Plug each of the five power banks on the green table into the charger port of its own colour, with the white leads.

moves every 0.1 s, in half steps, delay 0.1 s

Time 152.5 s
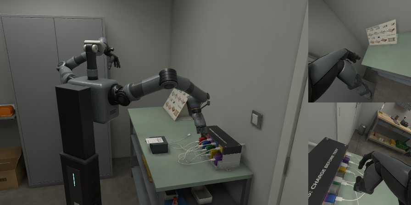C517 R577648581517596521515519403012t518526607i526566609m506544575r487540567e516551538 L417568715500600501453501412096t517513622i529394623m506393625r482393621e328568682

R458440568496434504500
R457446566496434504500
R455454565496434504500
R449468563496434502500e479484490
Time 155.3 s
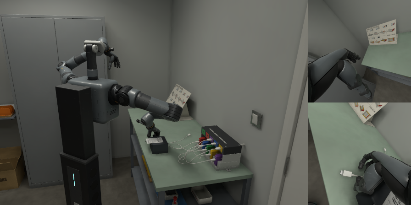C517 R498694635490599497566509575012t518526607i526566609m506544575r487540567e528606547 L416568715500600501453501412096t517513622i529394623m506393625r482393621e328568682

R495532510500494500500
R495534508500494500500
R498526502
R498514500
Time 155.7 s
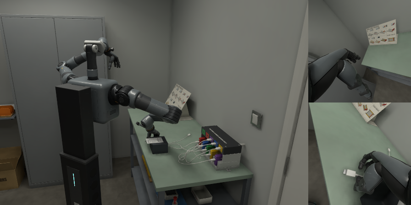C517 R497700636490599496563509577012t518526607i526566609m506544575r487540567e527610549 L417568715500600501453501412096t517513622i529394623m506393625r482393621e328568682

hold
R498506498500500500500
R498506498
Ri500501502
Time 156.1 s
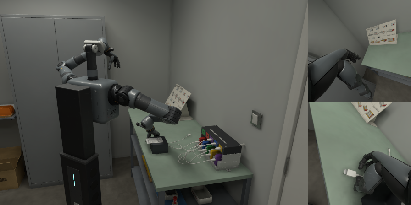C517 R497701637491600497563508577012t518526607i526565608m506544575r487540567e527611548 L416568715500600501453501412096t517513622i529394623m506393625r482393621e328568682

Rt500502500i500499501
Rt500504500i500497501
Ri500496501
Rt500504500
Ri500496501
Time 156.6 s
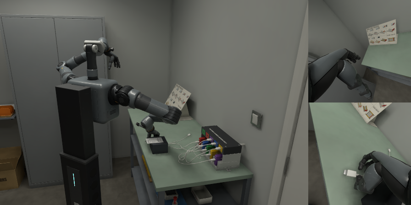C517 R497701637491600498563508578007t518530607i525562608m506544575r487540567e527611549 L416568715500600501453501412096t517513622i529394623m506393625r482393621e328568682

Ri500496501
Rt500502500i500496501
Rt499503500i499496501
Rt499503500i499496501
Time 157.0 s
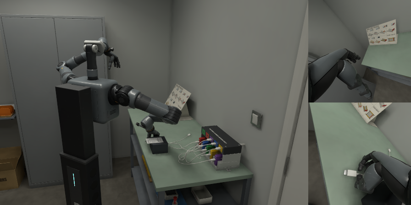C517 R497701637491600497563508578001t518533608i525557608m506544575r487540567e527611549 L416568715500600501453501412096t517513622i529394623m506393625r482393621e328568682

Rt500504500i500496501
Rt500504500i499496500
Rt500504500i499496500
Rt500499500i500500501
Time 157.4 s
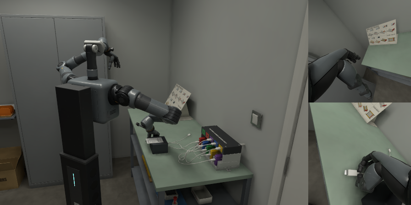C517 R497701637490600497563508578000t517537608i524553608m506544575r487540567e527611549 L416568715500600501453501412096t517513622i529394623m506393625r482393621e328568682

Rt501503498i500497498m500500499r500500499
Rm500500498r500500498
R500496496m500500497r500500497
R500484496
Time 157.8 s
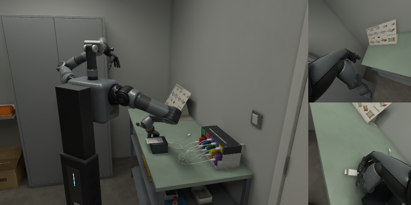C517 R497701637490599497563508578000t517537607i524552608m506544573r487540565e527611549 L416568715500600501453501412096t517513622i529394623m506393625r482393621e328568682

R500468500i500497499
R498456500t501504499m500500499r500500499
R500454500i500496498m500500498r500501499
R500460500t501505498r500501498
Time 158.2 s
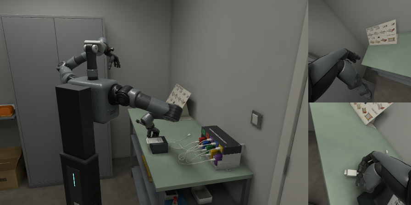C517 R497692636490599497563508577000t517537607i524552608m506544571r487541563e528605548 L417568715500600501453501412096t517513622i529394623m506393625r482393621e328568682

R500476500t501506497i500495497m500500498
R500492500i500494497
Rt501507497m500500499r500500499
Ri499493496m500500499r500500499
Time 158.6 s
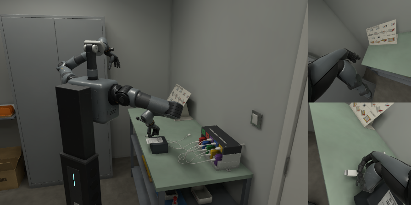C517 R497689636490599497563509577000t517538607i524552608m506544569r487541562e529603548 L417568715500600501453501412096t517513622i529394623m506393625r482393621e328568682

Rt501508496i499492495
Rt502509496m500500498r500500499
R502498500500502500500
R514492498500514500500t502510495i499491494r500500498
